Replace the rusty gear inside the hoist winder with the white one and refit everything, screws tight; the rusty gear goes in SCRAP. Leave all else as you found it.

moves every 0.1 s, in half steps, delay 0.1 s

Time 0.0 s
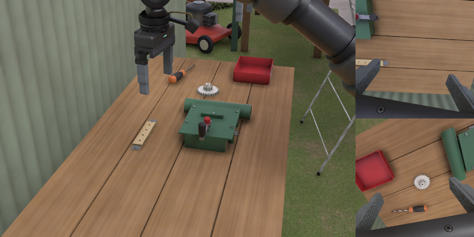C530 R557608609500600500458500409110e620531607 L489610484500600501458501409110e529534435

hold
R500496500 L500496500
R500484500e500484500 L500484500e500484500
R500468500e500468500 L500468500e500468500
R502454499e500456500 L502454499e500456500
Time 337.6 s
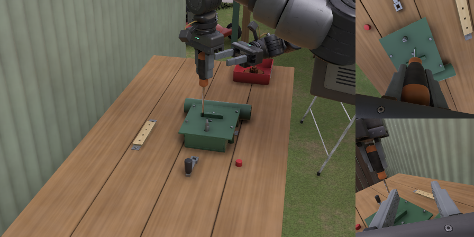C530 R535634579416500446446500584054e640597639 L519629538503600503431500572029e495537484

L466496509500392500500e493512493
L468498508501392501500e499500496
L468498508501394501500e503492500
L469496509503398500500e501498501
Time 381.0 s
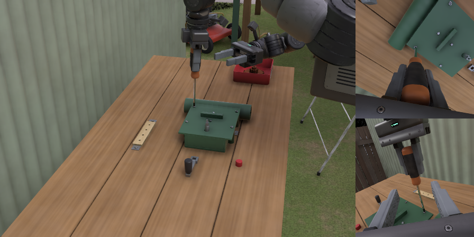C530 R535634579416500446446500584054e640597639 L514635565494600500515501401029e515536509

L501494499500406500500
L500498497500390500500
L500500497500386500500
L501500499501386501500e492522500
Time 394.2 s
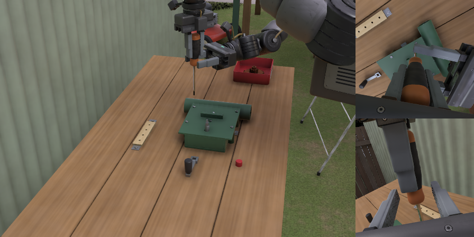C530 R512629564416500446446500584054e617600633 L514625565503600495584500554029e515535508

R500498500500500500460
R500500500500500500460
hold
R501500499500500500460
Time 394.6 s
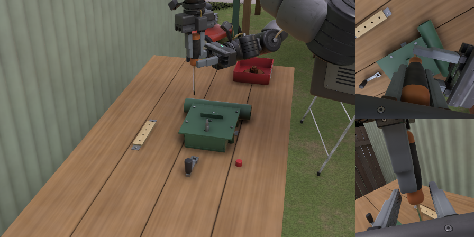C530 R512629564416500446446500584040e617600633 L514625565503600495584500554029e515535508

hold
hold
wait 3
L500500500500500500523
hold
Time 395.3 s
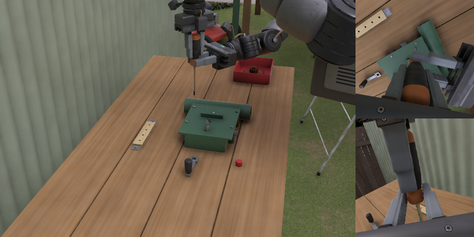C530 R512629564416500446446501584026e617600633 L514625565503600495584500554029e515535508

L500500500
hold
L500488500
L500466500
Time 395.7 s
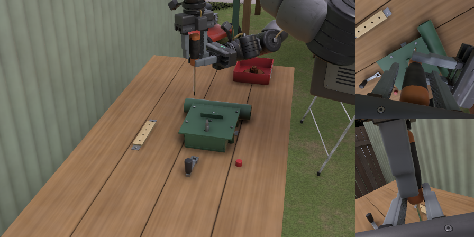C530 R512629564416500446446500584026e617600633 L514625565503600495584500554052e515535509

L501438499
L501416499
L501416499
L501434499
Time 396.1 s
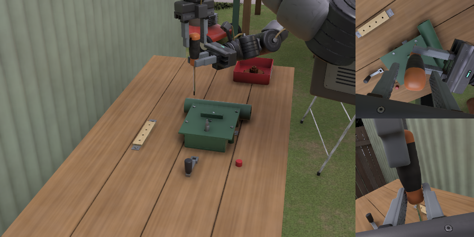C530 R512629564416500446446500584026e617600633 L514613565503600495584500554052e517528507

L500460500
L499482501
hold
hold
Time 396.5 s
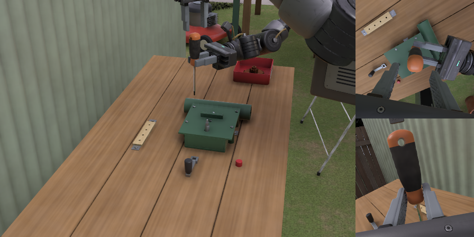C530 R512629564416500446446500584026e617600633 L514603565503600495584500554052e520522506

hold
L501500499
L501500499
L501500499
hold
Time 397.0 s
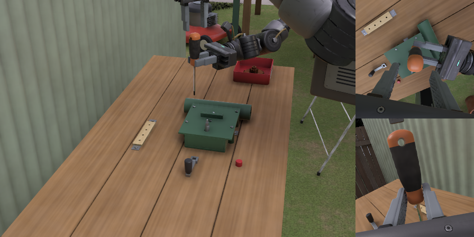C530 R512629564416500446446500584026e617600633 L514604565503600495584500554052e520523506

hold
R503504517510500487500 L490504473501496501500e478490473
R506508537519500471500 L477508447501490501500e459478444
R514512558529498456500 L463510420501486501500e441480423
R527514573534498444500 L456514405503482500500e431490411
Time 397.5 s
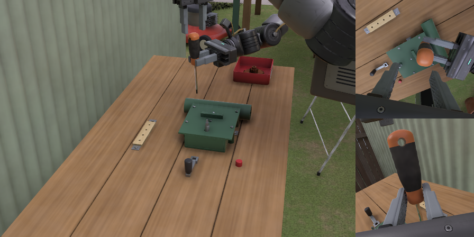C530 R513630568416512446446500584026e618594636 L512605560502600495582501557052e516520501

R541516590539500440500 L453516396503482500500
R554516597539500443500 L453516396501482501500
R561512601536500446500 L455514397501482501500
R567510601535500447500e499398496 L455516397501482501500
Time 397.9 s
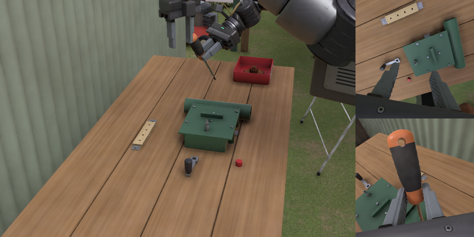C530 R520634585430556455445500584026e621568641 L502608539502600498574500567052e502519481

R567510598530500451500e493410490 L455516397501482501500
R567512595528500457500 L453516396501482501500
R562518594522496466500 L453516396501482501500
R558522595517494474500e508488500 L456514405500482503500
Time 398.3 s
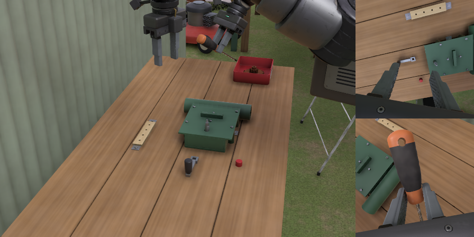C530 R535636606455584471446500584026e621550640 L493611517501600499564500576052e492522459

R555526598514494480500e517506505 L465512421499484501500
R554528597511492483500e514510505 L476508444500490500500
R552530598512492484500e507516504 L487504471
R551530597512492484500e509518506 L494502489499498501500
